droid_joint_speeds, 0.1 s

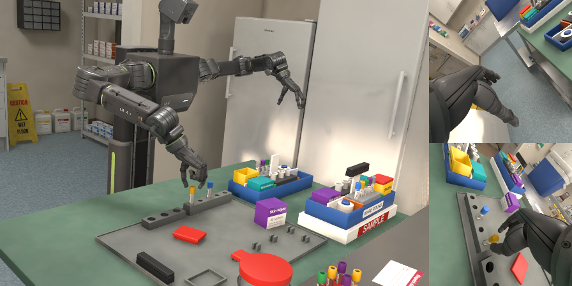R joints 100 74 -113 82 115 -45 -34, 547 -429 96, -1 0 -100, 86 52 -1, 16, tips 13 20 104, 13 60 105, 6 37 62, -8 34 55, -18 33 50. L joints 128 87 -113 123 78 -72 38, 456 358 230, 0 0 -100, -100 0 0, 81, tips 13 10 103, 18 -89 104, 3 -90 105, -11 -90 102, -24 -88 86. Torso joints 726. Base. Camera 1240 -1399 552, -53 81 -27, 82 57 9

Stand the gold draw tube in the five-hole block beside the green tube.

[0.00, 0.00, 0.00, 0.00, 0.00, 0.00, 0.00, 0.87, 0.001, 0.014, 0.000, 0.001, -0.017, 0.000, 0.000, 0.000, 0.000, 0.000, 0.000, 0.000, 0.000, 0.000, 0.000, 0.00, 0.00, 0.00, 0.00, 0.00, 0.00, 0.00, 0.00, 0.000, 0.000, 0.000, 0.000, 0.000, 0.000, 0.000, 0.000, 0.000, 0.000, 0.000, 0.000, 0.000, 0.000, 0.000, 0.000, 0.000, 0.000, 0.00]
